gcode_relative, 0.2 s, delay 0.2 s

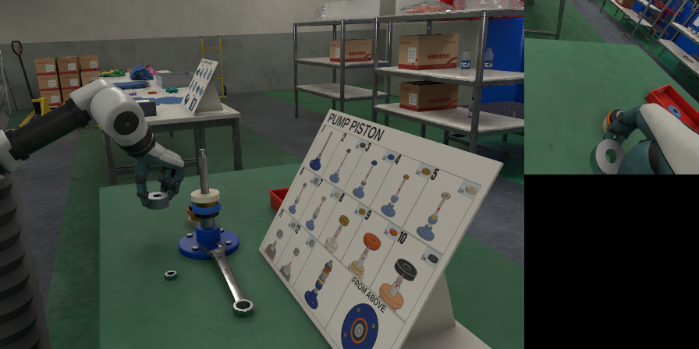R 409 -197 893, -9 16 -98, 87 48 0, 37, tips 15 20 124, 24 71 125, 5 73 125, -10 43 56, -22 42 51. Base. Camera 241 -1144 1209, 38 88 -29, 91 -40 -4

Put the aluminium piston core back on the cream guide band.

G91 G1 X13.0 Y-18.9 Z42.5 A-0.3 B-0.4 C2.3 S22.0
